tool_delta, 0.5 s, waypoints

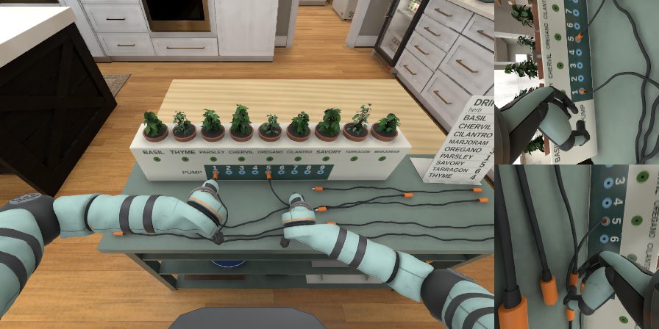R 189 621 349, 61 77 21, -32 -1 95, 9, tips 14 24 91, 15 55 92, 5 36 62. L -133 514 327, -57 77 29, -45 0 -89, 8, tips 14 -25 90, 15 -54 91, 5 -37 62. Base. Head 0 45. Camera 1411, 0 76 65, 100 0 0

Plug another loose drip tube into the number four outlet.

R501501500502500502499t500500500i500500500m500500501 L500500500t500500500i500501500m500500500 B500500500
